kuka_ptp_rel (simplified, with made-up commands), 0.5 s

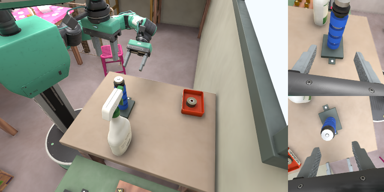R joints 143 -7 -118 67 -30 89 138, 522 129 310, 0 0 -100, -98 -19 0, 59. L joints 63 77 -48 116 -50 59 -44, 512 267 167, 23 -84 -50, -97 -26 0, 71. Torso joints 592. Base. Camera 902 -155 614, -40 52 -76, 79 61 0

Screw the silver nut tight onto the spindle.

END
